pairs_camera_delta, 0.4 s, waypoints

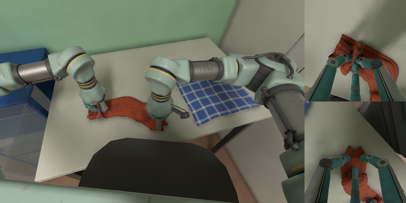R 25 71 538, -1 60 80, -90 35 -27, 30, tips 0 -23 147, 20 11 147, -20 12 147. L -220 29 590, 0 60 80, 18 -79 59, 4, tips 0 7 146, 14 -7 148, -7 -3 146. Base. Camera 1310, 0 -60 -80

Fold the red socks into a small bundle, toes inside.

R: position x=+6 y=+18 z=+18 rotation rx=-0.2 ry=+0.2 rz=-0.1 grip=+1 thumb thumb_x=+0 thumb_y=+0 thumb_z=+0 index index_x=+0 index_y=+0 index_z=+0 middle middle_x=+0 middle_y=+0 middle_z=+0 | L: position x=+0 y=+0 z=+1 grip=-4 thumb thumb_x=+0 thumb_y=-3 thumb_z=-2 index index_x=-10 index_y=+5 index_z=-4 middle middle_x=+3 middle_y=+2 middle_z=-2 | base forward=+0 left=+0 turn_left=+0.0
